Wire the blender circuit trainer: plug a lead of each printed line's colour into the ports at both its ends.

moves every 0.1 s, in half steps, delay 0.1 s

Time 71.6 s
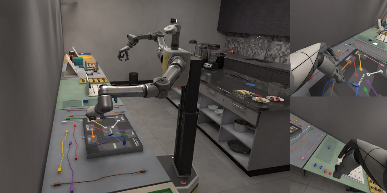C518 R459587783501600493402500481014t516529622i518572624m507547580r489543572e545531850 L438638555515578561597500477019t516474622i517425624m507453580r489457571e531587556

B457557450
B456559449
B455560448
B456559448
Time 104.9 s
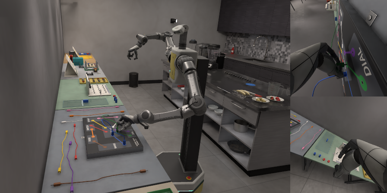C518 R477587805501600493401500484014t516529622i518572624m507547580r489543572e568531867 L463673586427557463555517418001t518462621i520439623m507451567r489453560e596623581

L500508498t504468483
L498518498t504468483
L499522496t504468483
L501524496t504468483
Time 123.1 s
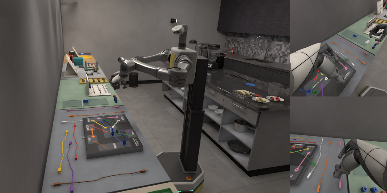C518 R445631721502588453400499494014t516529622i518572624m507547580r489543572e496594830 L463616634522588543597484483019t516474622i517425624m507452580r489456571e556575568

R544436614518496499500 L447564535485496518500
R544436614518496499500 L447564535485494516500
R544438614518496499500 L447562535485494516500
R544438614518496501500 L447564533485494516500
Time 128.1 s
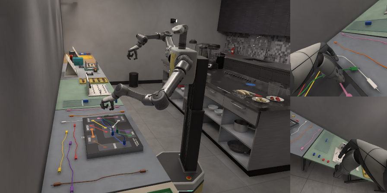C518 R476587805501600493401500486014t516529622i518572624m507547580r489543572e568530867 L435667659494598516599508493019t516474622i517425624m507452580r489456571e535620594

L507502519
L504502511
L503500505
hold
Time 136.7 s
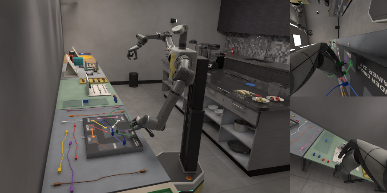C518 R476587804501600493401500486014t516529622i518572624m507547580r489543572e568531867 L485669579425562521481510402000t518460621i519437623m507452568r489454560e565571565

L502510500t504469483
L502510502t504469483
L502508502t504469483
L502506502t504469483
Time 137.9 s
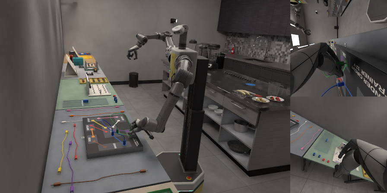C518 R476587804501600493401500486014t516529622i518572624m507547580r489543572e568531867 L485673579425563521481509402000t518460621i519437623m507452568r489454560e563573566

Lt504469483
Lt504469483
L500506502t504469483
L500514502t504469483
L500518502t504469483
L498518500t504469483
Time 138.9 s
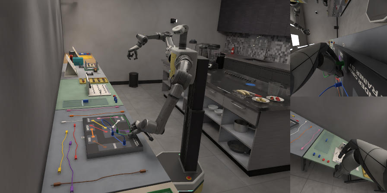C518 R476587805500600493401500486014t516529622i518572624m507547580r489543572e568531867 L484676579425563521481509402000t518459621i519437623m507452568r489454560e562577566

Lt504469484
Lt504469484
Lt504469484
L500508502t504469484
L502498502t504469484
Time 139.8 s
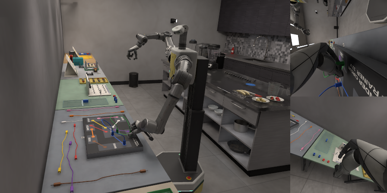C518 R476587804501600493401500486014t516529622i518572624m507547580r489543572e568531867 L485676579426564521481509402000t518460621i519437623m507452568r489454560e563576566

L502500502t504469483
Lt504469483
Lt504469483
Lt504469483
Lt504469483
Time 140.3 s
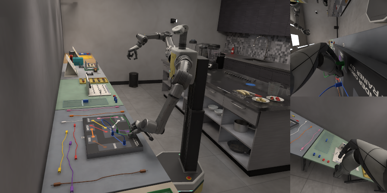C518 R476587804501600493401500486014t516529622i518572624m507547580r489543572e568531867 L485676579425563521481509402000t518460621i519437623m507452568r489454560e563576566

Lt502476488i505524484m500500502r500500502
Lt499495497i501506495m500501506r500501506
Lt497513501i498488500m500501511r500504508
L500500502t497517501i498484501m500501510r500503508
Lt497518502i498483502r500501506
Lt498509501i499492501
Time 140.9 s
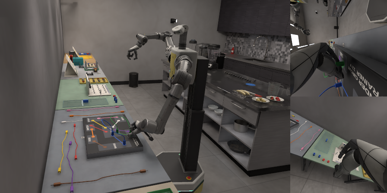C518 R476587804501600493401500486014t516529622i518572624m507547580r489543572e568531867 L484676579425563521481509402011t517469622i518429623m507453577r489457568e563576566

Lt500502500i500499500m500500501
Lr500500501
Lm499500501
Lm499500501
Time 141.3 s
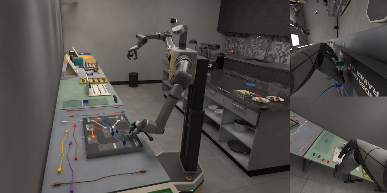C518 R476587804501600493401500486014t516529622i518572624m507547580r489543572e568531867 L484676579425563521481509402023t515477622i517421624m507453580r489456571e563576566

L502500502
L504498503m500499501
L514486499
L530466493
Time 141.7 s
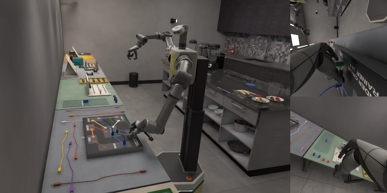C518 R476587804501600493401500486014t516529622i518572624m507547580r489543572e568531867 L485676580425563521481509402023t515477622i517422624m506453580r489457571e563576566

L543438489
L549412488
L543390489m500501499
L530376493
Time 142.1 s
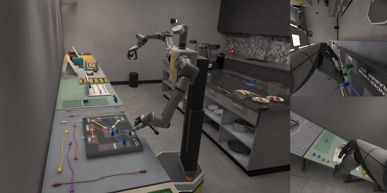C518 R476587804501600493401500486014t516529622i518572624m507547580r489543572e568531867 L493662577425563520481509402023t515477622i517422624m506452581r489457571e571565565

L519368495
L513368494500504498500
L519374483496516487500
L533384465491530470500
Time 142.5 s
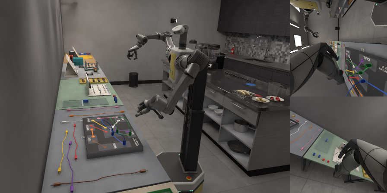C518 R476587804501600493401500486014t516529622i518572624m507547580r489543572e568531867 L497635576427565521479508402023t515477622i517422624m506453580r489457571e583546566

L548420446485540459500
L561460432480544454500
L564494428476544453500
L561512430472544452500
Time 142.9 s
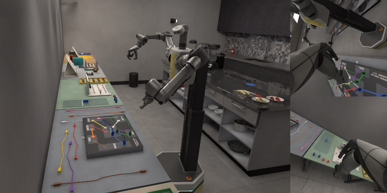C518 R476587804501600493401500486014t516529622i518572624m507547580r489543572e568531867 L511622562460587528452506413023t515477622i517422624m506453580r489457571e582544567

L558524437467544455500e444528494
L557532445463542459500e452518497
L554538451460542460500e457512500
L553544453458542462500e464516500
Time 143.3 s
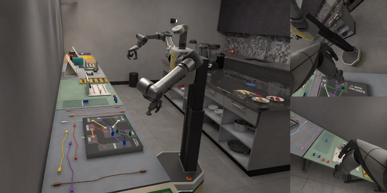C518 R476587804501600493401500486014t516529622i518572624m507547580r489543572e568531867 L523628550490598515431504427023t515477622i517422624m506453580r489457571e575547566

L554546451455544467500e478510500
L558546449454544471500e490504500
L565542447452542475500
L569540443449542479500
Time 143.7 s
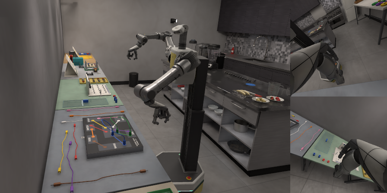C518 R476587804501600493401500486014t516529622i518572624m507547580r489543572e568531867 L536638538512598483413502451023t515477622i517422624m506453580r489457571e571549566

L571536442450540483500
L572532440454536486500
L560526450463528491500
L545518465472520495500
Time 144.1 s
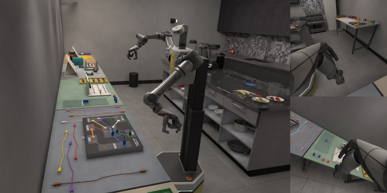C518 R476587804501600493401500486014t516529622i518572624m507547580r489543572e568531867 L550645524513585448403500476023t515477622i517422624m506453580r489457571e575548566

L526510482484512497500
hold
L502498500
hold
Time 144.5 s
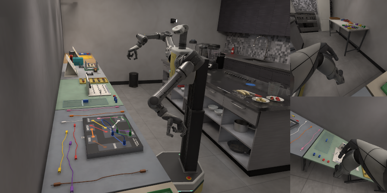C518 R476587804501600493401500486014t516529622i518572624m507547580r489543572e568531867 L555647520510579440401500483023t515477622i517422624m506453580r489457571e576548566

hold
B500504497
B500512490
B501522481
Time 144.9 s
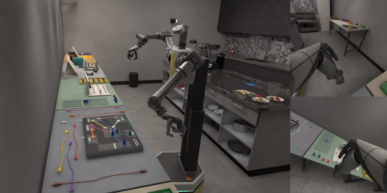C518 R477587805501600493401500487014t516529622i518572624m507547580r489543572e568531867 L553646520510579439401500484023t515477622i517422624m506453580r489457571e576548566

L503504494 B502531472
B503540465
B503548458
B504554453
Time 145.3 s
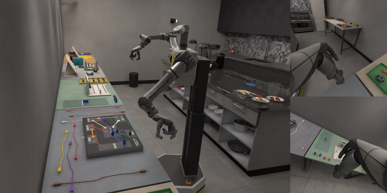C518 R484587801500600493400500495014t516529622i518572624m507547580r489543572e579531856 L536647510505579439400500493023t515477622i517422624m506453580r489457571e564548556

B504559448
B505563444
B505565442
B506566442
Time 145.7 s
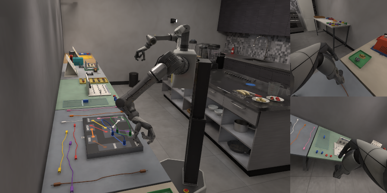C518 R498587792499600493401500511014t516529622i518572624m507547580r489543572e599531833 L503647497495579439400500508023t515477622i517422624m506453580r489457571e539548538

B505564443
B505561446
B505557449
B504553453
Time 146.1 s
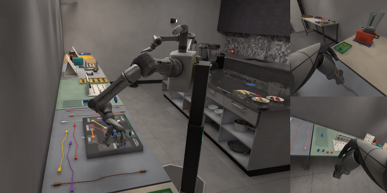C518 R509587780498600494404500527014t516529622i518572624m507547580r489543572e616531804 L466647488485579441403500524023t515477622i517422624m506453580r489457571e508548523

B503546459
B502538467
B502529474
B501520482
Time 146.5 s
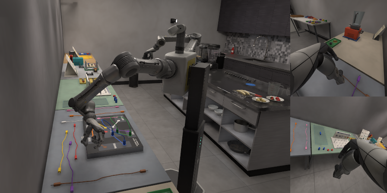C518 R516587771497600494408500538014t516529622i518572624m507547580r489543572e626530781 L440647486479579443406500535023t515477622i517422624m506453580r489457571e484548516

B500510491
hold
hold
hold
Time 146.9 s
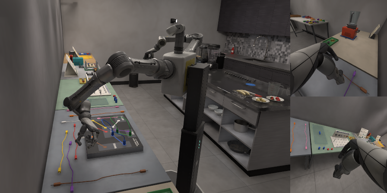C518 R518587770497600494408500540014t516529622i518572624m507547580r489543572e629530774 L435647487477579443407500538023t515477622i517422624m506453580r489457571e478548514

hold
hold
L499512486
L495524473
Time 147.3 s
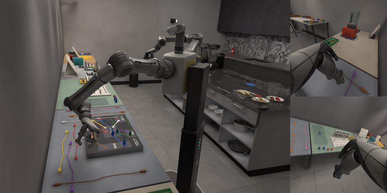C518 R517587770497600494408500540014t516529622i518572624m507547580r489543572e628531775 L434647487477579443407500538023t515477622i517422624m506453580r489457571e477548514

L493540460
L488554451500498500500
L486570443
L486580443500498502500
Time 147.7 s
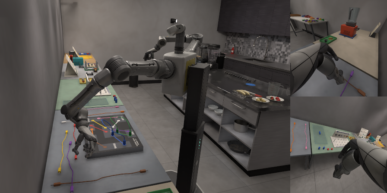C518 R518587770497600494408500540014t516529622i518572624m507547580r489543572e628531775 L432657477478579443407501536023t515477622i517422624m506453580r489457571e473554516

L489580449
L491572462
L496554477
L500534488
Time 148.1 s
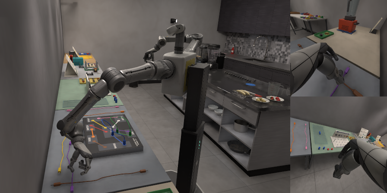C518 R517587769497600494408500540014t516529622i518572624m507547580r489543572e628531775 L429674467478579443407500536023t515477622i517422624m506453580r489457571e467569520

L501520496
L500510498
L502504500500500500500
hold
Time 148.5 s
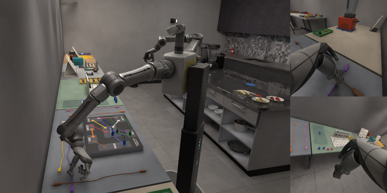C518 R517587770497600494408500540014t516529622i518572624m507547580r489543572e628531775 L429678466478579443407500536023t515477622i517422624m506453580r489457571e466575521

hold
hold
L496500487
L492504476500502500500
L489512470
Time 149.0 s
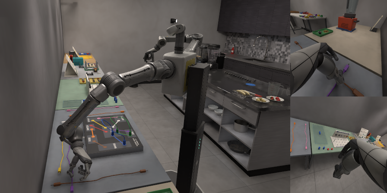C518 R517587770497600494408500540014t516529622i518572624m507547580r489543572e628531775 L428679465478579443407500536023t515477622i517422624m506453580r489457571e466576521

L489518472
L492526476
L497530485
L499530492
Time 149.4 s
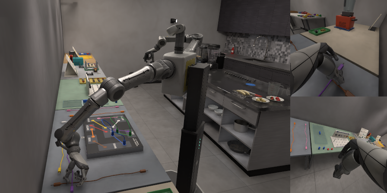C518 R517587769497600494408500540014t516529622i518572624m507547580r489543572e628531775 L426683459478579443407500536023t515477622i517422624m506453580r489457571e465584523

L500524498
L502514500
hold
hold
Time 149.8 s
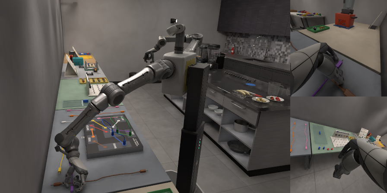C518 R517587770497600494408500540014t516529622i518572624m507547580r489543572e628531775 L425688458478579443407500536022t515476621i517422624m506453580r489457571e465590525

Lt500500501
Lt500499501i500502500
L502506500t500496501i500505500
L502508500
L504510501t500496501i500505500
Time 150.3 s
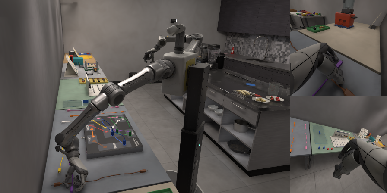C518 R517587770497600494408500540014t516529622i518572624m507547580r489543572e628531775 L425688458477579443407500536021t515476621i517424623m506453580r489457571e465590525

Lt501496500i501505500
Lt501496501
Li500504501
Lt500497501i500504500
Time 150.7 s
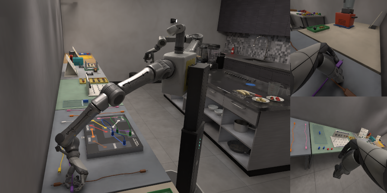C518 R518587770497600494408500540014t516529622i518572624m507547580r489543572e628531775 L425688458477579443407500536014t516472621i518430623m506454580r489457571e465591525

Lt500497501i500504500
Lt500496501i500505500
hold
Li500504500
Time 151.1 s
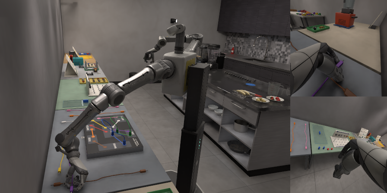C518 R518587770497600494408500540014t516529622i518572624m507547580r489543572e628531775 L425688458477579443407500536008t517469621i518434623m506454580r489457571e465591525

Lt500501501i501505501
Lt500496499i501505498
Lt501482495i503516491m500499498r500500497
Lt503470488i505525482m500500496
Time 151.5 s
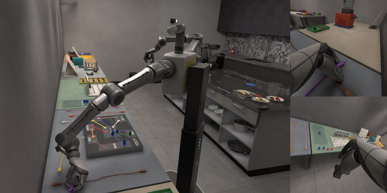C518 R518587770497600494408500540014t516529622i518572624m507547580r489543572e628531775 L425688458477579443407500536005t517468621i519438623m506454579r489457571e465591525

R502498498 Lt503469486i506525481r500500497
Lt503469486i506527481m500500497r500500497
Lt503469486m500500497r500500497
Lt503469486m500500497r500500497
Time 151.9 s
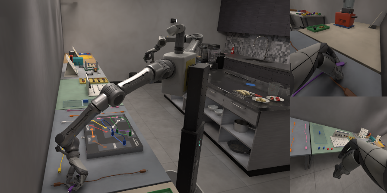C518 R518587770497600494408500540014t516529622i518572624m507547580r489543572e629530774 L425688458477579443407500536001t517464620i520440622m507453575r489457567e465591525

Lt503469486m500500497r500499497
L502504500t503469486m500500497r500499497
L503484505t503470485m500500497r500499497
L506456511t503470485m500500497r500499497
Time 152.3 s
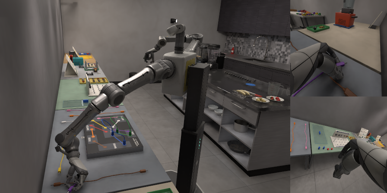C518 R517587770497600494408500540014t516529622i518572624m507547580r489543572e628531775 L425688459478579443407500537000t518463621i520440623m507453571r489455563e465589525

L509418520502500500500t503470485m500499498
L511394530509498497500t503470485m500499498r500499498
L513376543517494495500t503470485m500498499r500498499
L515374553526492490500t503470485m500499499
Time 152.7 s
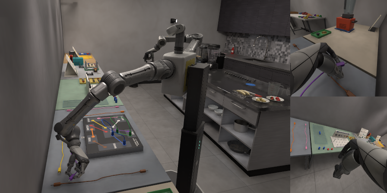C518 R517587770497600494408500540014t516529622i518572624m507547580r489543572e629530774 L427668465479583448406499535001t518463621i520440623m507452568r489454560e469567518

L518384568535490488500t503470485
L522402583541488487500t503470485
L527428600545486486500t503470485
L530452615547486486500t503470485
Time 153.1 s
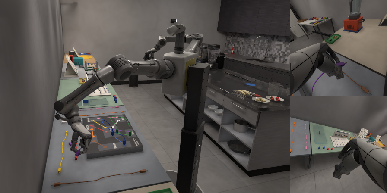C518 R518587770497600494408500540014t516529622i518572624m507547580r489543572e628531775 L431649480488594467404498529001t518463621i520440623m507451568r489453560e476552514

L531464621551486489500t503470485
L533468622553486489500t503470485
L533468622552486491500t503470485
L533470624554486492500t503470485
